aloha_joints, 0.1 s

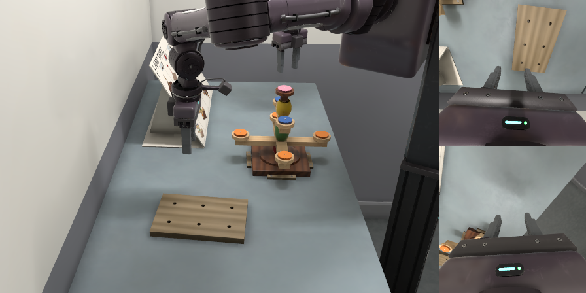R joints 107 54 -124 120 -67 -2 -3, 394 -234 172, 0 0 -100, -42 -91 0, 51. L joints 110 73 -127 115 -71 -2 -25, 392 344 172, 0 0 -100, -42 91 0, 51. Torso joints 825. Base. Camera -190 1173 764, 44 -74 -51, -86 -52 1
[1.912, 1.271, -2.211, 2.004, -1.240, -0.039, -0.438, 0.46, 1.859, 0.948, -2.172, 2.087, -1.171, -0.034, -0.054, 0.46, 0.825, 0.000, 0.000, 0.000]

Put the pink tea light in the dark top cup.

done
